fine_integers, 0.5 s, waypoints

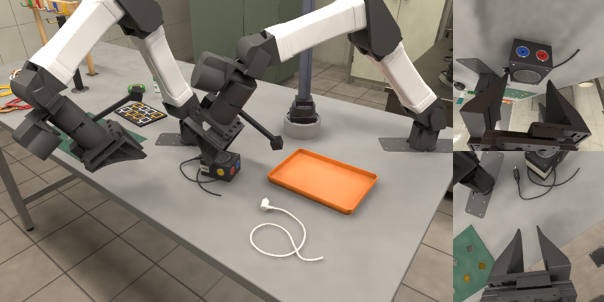R 245 -378 77, -29 44 -85, 86 51 -3, 31. L 217 -207 55, -16 -51 -84, 94 -34 2, 75. Camera 898 -97 488, -84 -11 -52, -11 99 -4
24511,-37768,7734,-13115,-22689,-3333,3100,21682,-20650,5487,22355,15615,-6337,7500

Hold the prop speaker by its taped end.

24525,-37775,7741,-13111,-22699,-3331,3100,20890,-22109,2683,22457,15686,-6356,7500
